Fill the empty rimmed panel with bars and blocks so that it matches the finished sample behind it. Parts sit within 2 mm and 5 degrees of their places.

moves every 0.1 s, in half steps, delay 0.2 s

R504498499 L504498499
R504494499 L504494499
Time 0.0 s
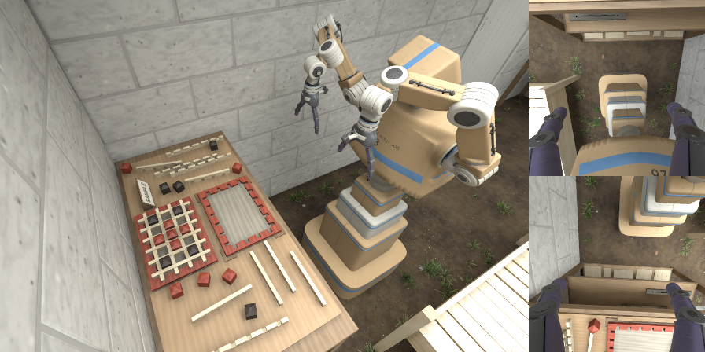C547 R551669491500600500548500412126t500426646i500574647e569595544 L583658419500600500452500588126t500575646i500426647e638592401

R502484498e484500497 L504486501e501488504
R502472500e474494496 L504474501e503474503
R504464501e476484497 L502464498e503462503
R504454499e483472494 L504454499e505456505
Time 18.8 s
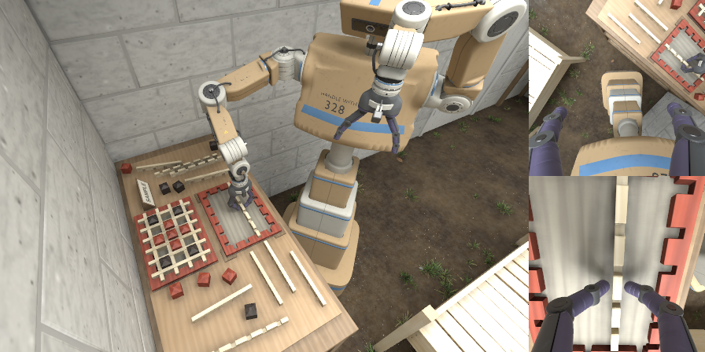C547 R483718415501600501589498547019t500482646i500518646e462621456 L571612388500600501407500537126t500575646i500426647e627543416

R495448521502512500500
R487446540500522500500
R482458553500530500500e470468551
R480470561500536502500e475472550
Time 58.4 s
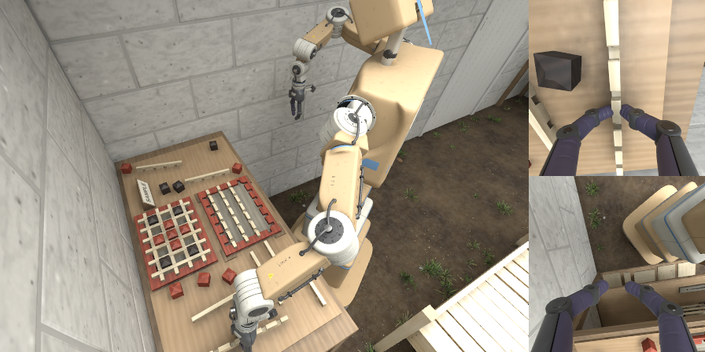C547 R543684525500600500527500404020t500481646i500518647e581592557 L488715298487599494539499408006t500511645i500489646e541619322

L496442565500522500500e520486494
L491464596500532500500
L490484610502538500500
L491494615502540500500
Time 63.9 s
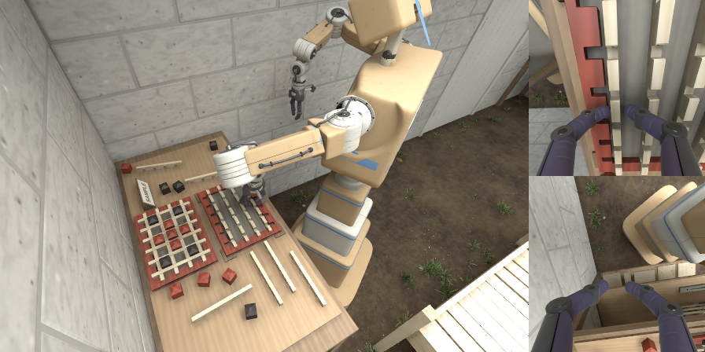C547 R543684526500600500527500404020t500481646i500518647e581592557 L494718420495599513412501453020t500518646i500482646e487616368

L502478500
L503458497i500501500
L499446475498500500500i500502500
L497444450497500497500
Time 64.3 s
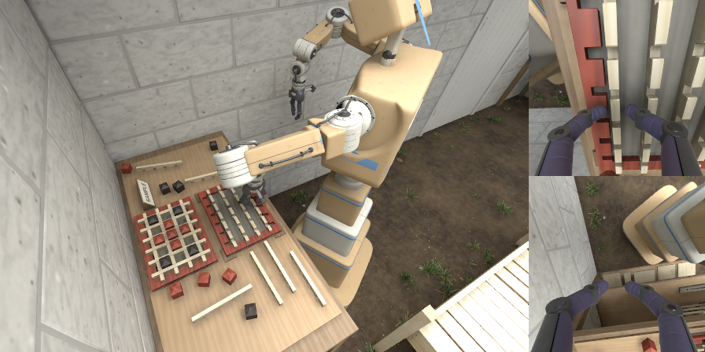C547 R543684526500600500527500404020t500481646i500518647e581592557 L494715420495599513412501453023t500519646i500479646e488613367

L496456425497500497500i500502500
L496470407494498499500
L498484397494498499500
L500492396495498497500
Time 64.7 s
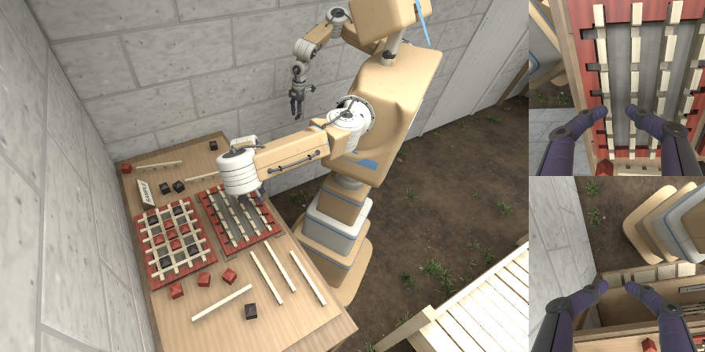C547 R543684526500600500527500404020t500481646i500518647e581592557 L493705408496599511412502453021t500519646i500481646e496609351

L508496399493500496500
L514496401492500498500
L519496402494498499500
L526498399494498499500e587512449
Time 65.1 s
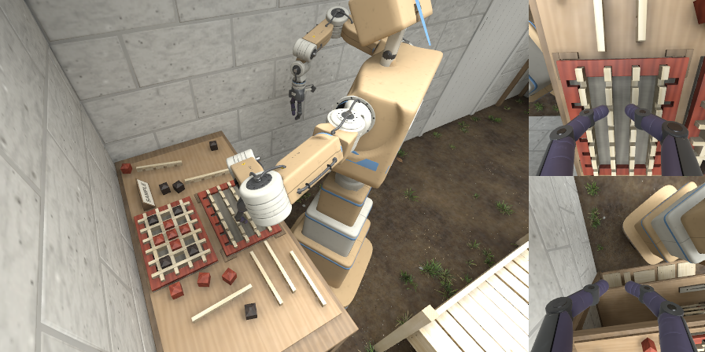C547 R543684525500600500527500404020t500481646i500518647e581592557 L493704385498600507412502452020t500519646i500482646e512610334

L534498403494498499500e585506457
L537498406494498499500
L539500408492500498500
L539504416494500499500
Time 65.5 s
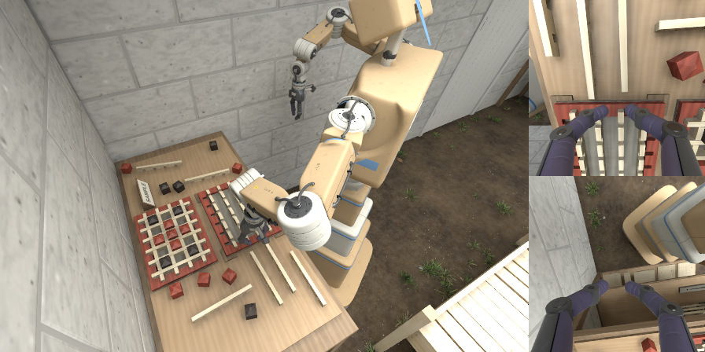C547 R543684525500600500527500404020t500481646i500518647e581592557 L499704364499600504413501451020t500519646i500482646e532611323

L533510435496500499500
L525512452496498499500
L514508474
L506500493498500500500
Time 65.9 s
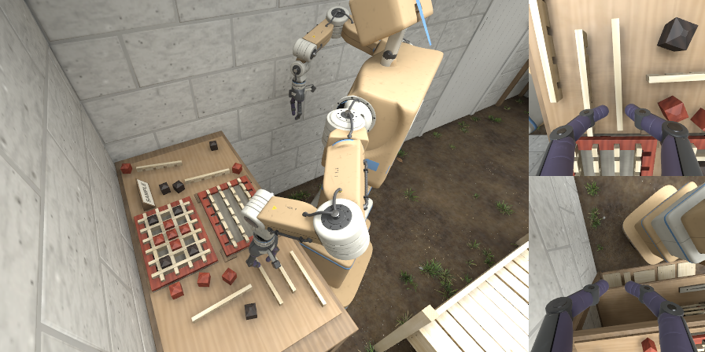C547 R543684525500600500527500404020t500481646i500518647e581592557 L505706347500600501413500451020t500519646i500482646e544609320

hold
hold
L502512498
L502526498500500502500e498514500
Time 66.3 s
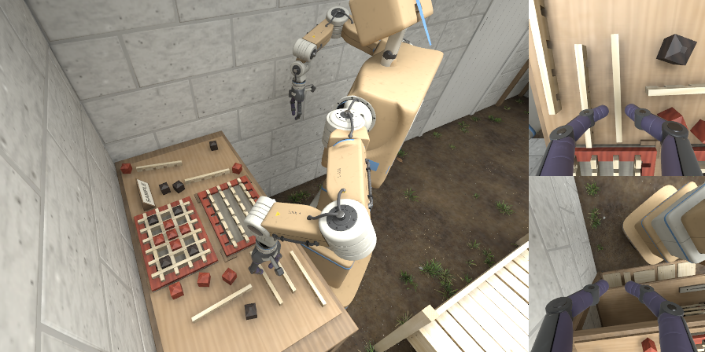C547 R543684526500600500527500404020t500481646i500518647e581592557 L506707345501600500413500450020t500519646i500482646e544609320

L502538498
L502544500
L502538500
L502528500
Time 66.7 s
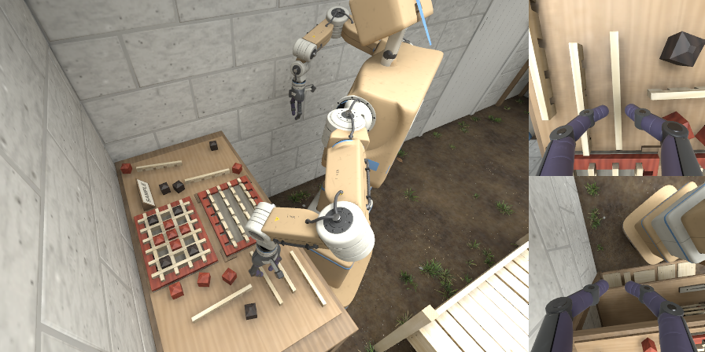C547 R543684525500600500527500404020t500481646i500518647e581592557 L506714345500600499413500450020t500519646i500482646e541612321

L504516501
L504506501
hold
hold
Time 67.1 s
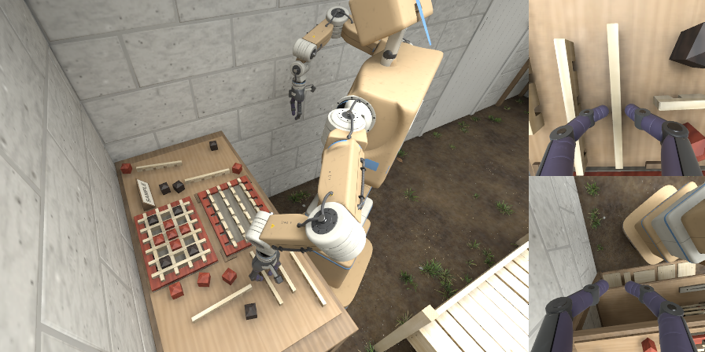C547 R543684526500600500527500404020t500481646i500518647e581592557 L506720345500600499413500450020t500519646i500482646e539613321

hold
Lt500496500i500504500
hold
Lt500496500i500505500
Lt500496500i500505500
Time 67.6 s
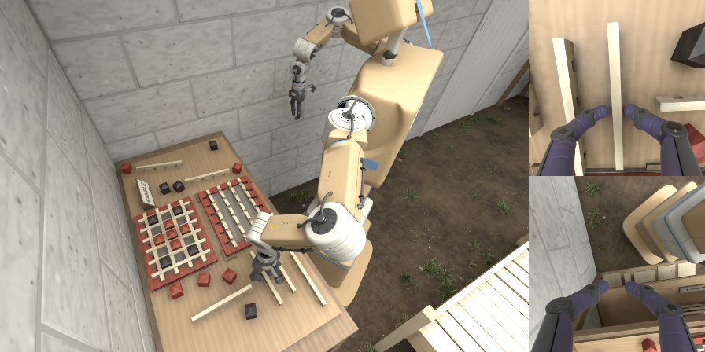C547 R543684526500600500527500404020t500481646i500518647e581592557 L506720345500600499413500450015t500516646i500484646e539613321

Lt500496500i500505500
Lt500498500i500505500
Lt500494498i500509496
L502498500t500487494i500519490
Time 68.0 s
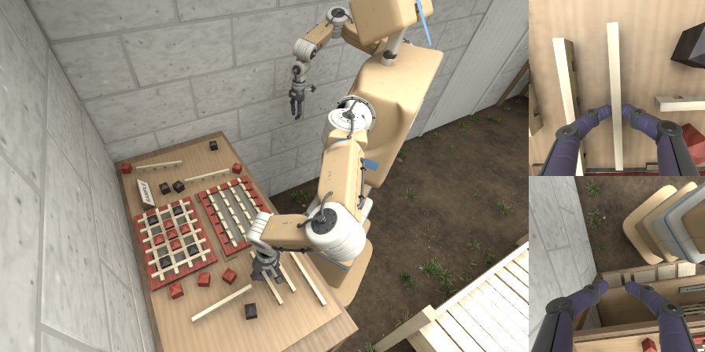C547 R543684526500600500527500404020t500481646i500518647e581592557 L506720345500600499413500450009t500513646i500487647e539613321

Lt500481490i500527484
Li500525486
L502484500t500481491i500526486
L502462500
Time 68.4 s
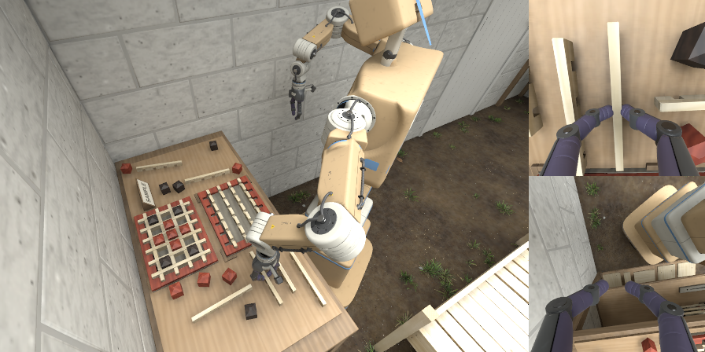C547 R543684525500600500527500404020t500481646i500518647e581592557 L506720345500600499413500450006t500512645i500489646e539613321

L500442508502496500500e522490495
L495428521502490500500e513490497
L486434538500480500500
L477454556498470500500e447486509
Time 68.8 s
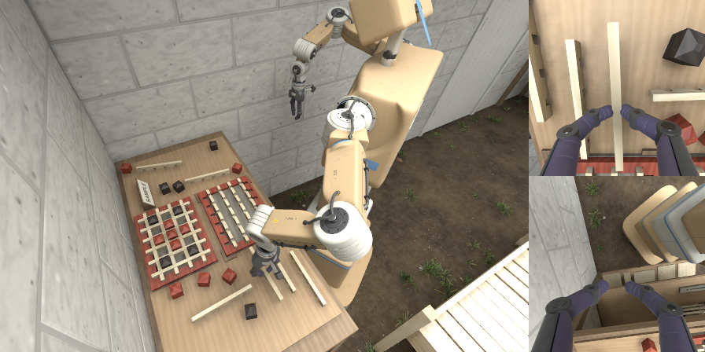C547 R543684525500600500527500404020t500481646i500518647e581592557 L505710346499600500415500448006t500512645i500489646e543611320

L472474570500464498500e420488521
L472486574502462498500
L472492574502462500500
L470494573500460500500
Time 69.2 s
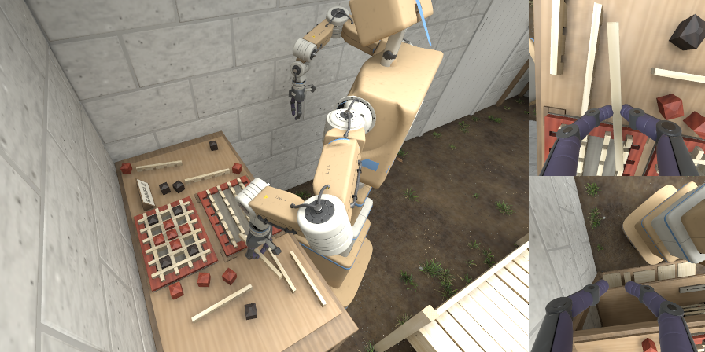C547 R543684526500600500527500404020t500481646i500518647e581592557 L500703360500600500430500428006t500512645i500489646e530609324

L470494573500460500500
L470496573502462500500
L472496574502462500500
L472496570502462498500
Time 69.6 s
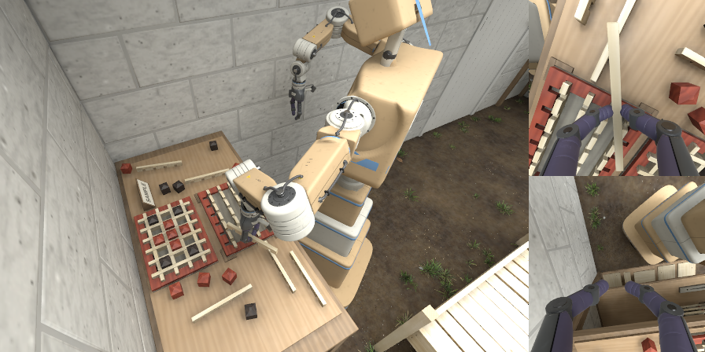C547 R543684526500600500527500404020t500481646i500518647e581592557 L493703376500600500454500411006t500512645i500489646e513609333

L472496572502460500500
L472496574502460500500e439494564
L470496573502462500500e444494568
L470494573502462500500e450494569
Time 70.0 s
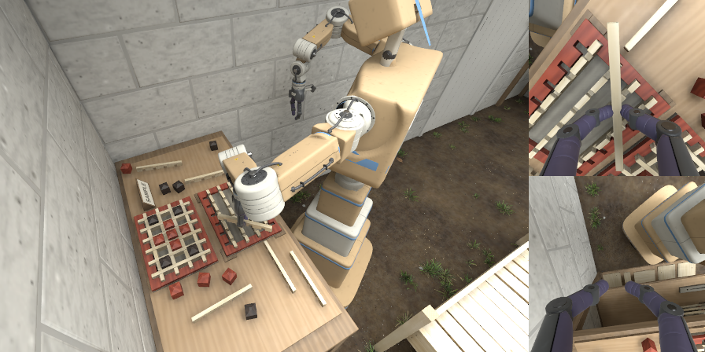C547 R543684526500600500527500404020t500481646i500518647e581592557 L486703392500600501481501402006t500512645i500489646e499609346

L472496572502460500500
L470496571502460500500
L472498572502462500500
L472500572502462500500
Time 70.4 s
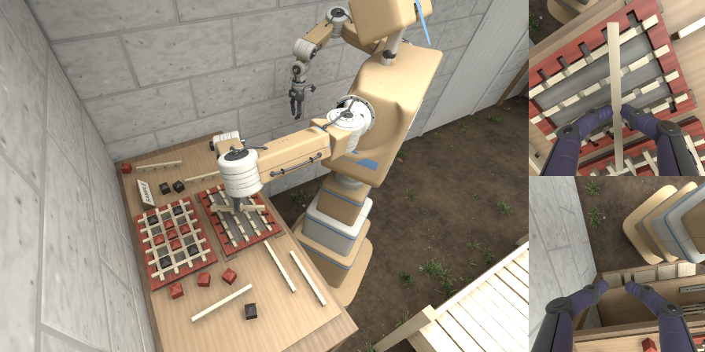C547 R543684526500600500527500404020t500481646i500518647e581592557 L479703407500600502510502401006t500512645i500489646e490608360

L472506570500462500500
L474512564500466502500
L478518555502472502500
L485528540502478502500
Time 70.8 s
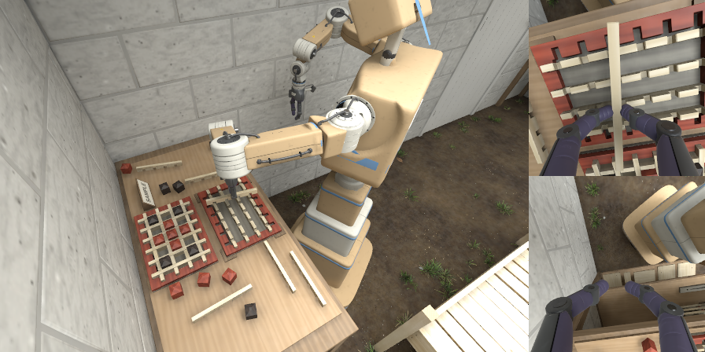C547 R543684526500600500527500404020t500481646i500518647e581592557 L473705422500600502536502407006t500512645i500489646e485610375

L493524523502488502500
L500510510
hold
L504496501500500500500
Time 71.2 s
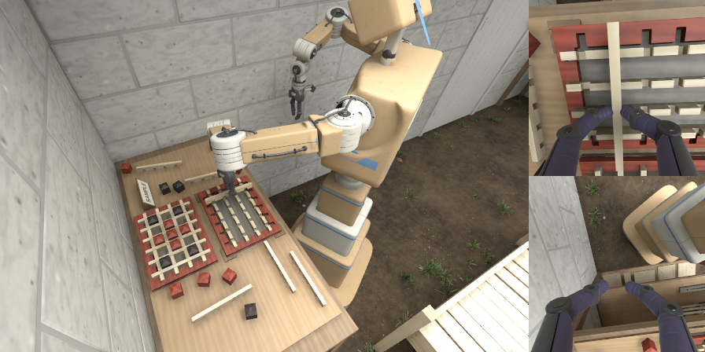C547 R543684526500600500527500404020t500481646i500518647e581592557 L470710428499600503546503411006t500512645i500489646e484614381

hold
hold
L502500500
L504504501
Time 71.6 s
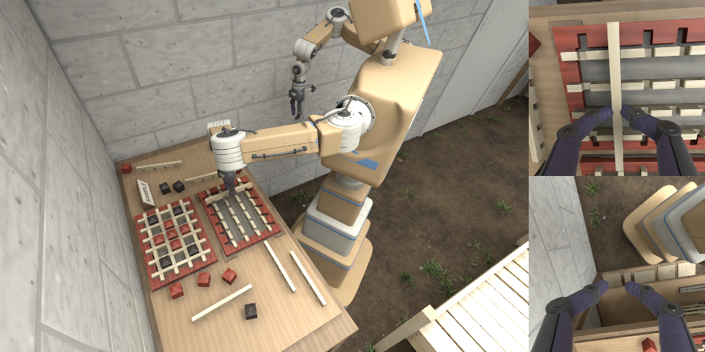C547 R543684526500600500527500404020t500481646i500518647e581592557 L470710428499600503546503411006t500512645i500489646e484614382

L504506501498498498500
L504506501
L504508501
L502508498
